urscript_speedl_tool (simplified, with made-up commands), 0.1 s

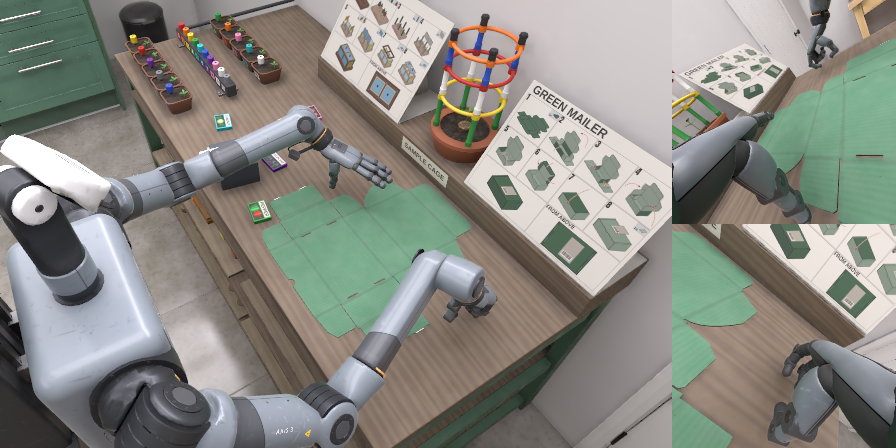R 302 988 602, -14 99 -8, 83 16 53, 22, tips 17 20 107, 26 73 109, 6 44 75, -13 40 67. L 59 964 978, 20 98 -7, -93 21 30, 96, tips 18 6 124, 33 -143 96, 6 -153 102, -22 -144 97. Base. Camera 1819, 2 75 66, 100 -2 0

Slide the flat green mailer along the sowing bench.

right: speedl(in_tool([0.000, 0.000, 0.000, 0.00, 0.00, 0.00]), a=5)
right: rq_move(196)
right: set_thumb([0.000, 0.000, 0.000])
right: set_index([0.000, 0.000, 0.000])
right: set_middle([0.000, 0.000, 0.000])
right: set_ring([0.000, 0.000, 0.000])
left: speedl(in_tool([0.005, 0.028, 0.052, 0.00, 0.00, 0.00]), a=5)
left: rq_move(0)
left: set_thumb([0.000, 0.018, -0.001])
left: set_index([0.000, 0.000, 0.000])
left: set_middle([0.000, 0.000, 0.000])
left: set_ring([0.000, 0.000, 0.000])
set_base([0.000, 0.000, 0.00])
